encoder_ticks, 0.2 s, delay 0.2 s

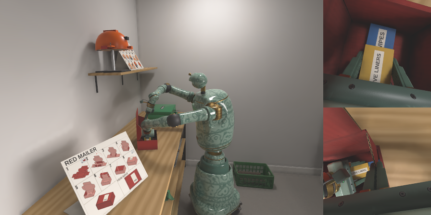R joints 127 20 -109 92 -115 87 49, 600 -80 183, 38 -4 -93, -6 -100 2, 2. L joints 100 19 -107 73 -76 55 -65, 587 -5 21, -1 -55 -84, -100 2 -1, 56. Torso joints 227. Base. Camera 579 1560 668, -7 -97 -23, -100 8 -3
3492,2275,806,3095,737,3041,2607,2,3191,2261,831,2881,1185,2678,1304,56,227,0,0,2048

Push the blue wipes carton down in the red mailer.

3494,2265,800,3087,739,3049,2598,0,3192,2279,830,2896,1182,2674,1301,46,227,0,0,2048
